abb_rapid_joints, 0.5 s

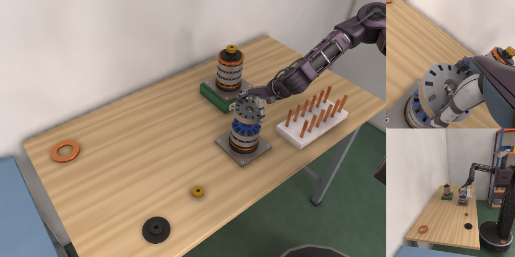R joints 104 12 -118 104 52 -59 111, 517 73 179, 3 16 -99, 100 3 3, 81, tips 12 -8 103, 17 99 98, 3 99 100, -11 95 100, -24 93 82. Torso joints 712. Base. Camera 19 681 891, 56 -42 -72, -60 -80 0
MoveAbsJ [103.8,12.4,-117.6,104.3,52.3,-59.3,110.6], vmax, fine, tool0;
g_MoveTo 80.6;
Set_thumb [12.3,-7.7,103.3];
Set_index [17.3,99.2,97.5];
Set_middle [3.4,98.9,99.8];
Set_ring [-11.3,94.9,100.0];
Set_little [-23.8,93.0,82.2];
Set_torso [712.3];
Set_base [0.0,0.0,0.0];

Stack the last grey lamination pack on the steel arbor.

MoveAbsJ [103.3,12.4,-117.8,104.1,51.8,-59.2,110.7], vmax, fine, tool0;
g_MoveTo 79.2;
Set_thumb [11.3,25.4,105.3];
Set_index [15.3,85.7,102.2];
Set_middle [4.3,86.1,102.4];
Set_ring [-9.2,85.0,102.6];
Set_little [-23.8,93.2,82.2];
Set_base [-0.1,0.1,0.0];
